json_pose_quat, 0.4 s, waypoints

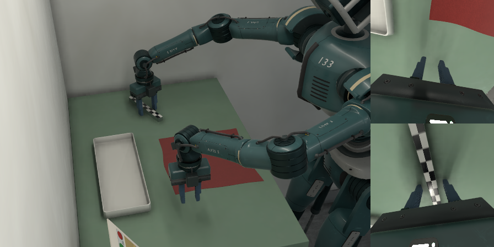R 563 -450 15, -1 0 -100, -90 -44 1, 52. L 522 120 62, 0 -1 -100, -100 0 0, 32. Base. Camera 743 1243 1099, -16 -81 -56, -98 21 -3
{"right": {"position": [0.563, -0.450, 0.015], "rotation": [0.005, 0.849, -0.529, -0.005], "gripper": 0.052}, "left": {"position": [0.522, 0.120, 0.062], "rotation": [0.001, 0.706, -0.708, 0.003], "gripper": 0.032}, "base": [0.000, 0.000, 0.000]}

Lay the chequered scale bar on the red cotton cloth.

{"right": {"rotation": [0.004, 0.849, -0.529, -0.004], "gripper": 0.012}, "left": {"position": [0.521, 0.120, 0.062]}}
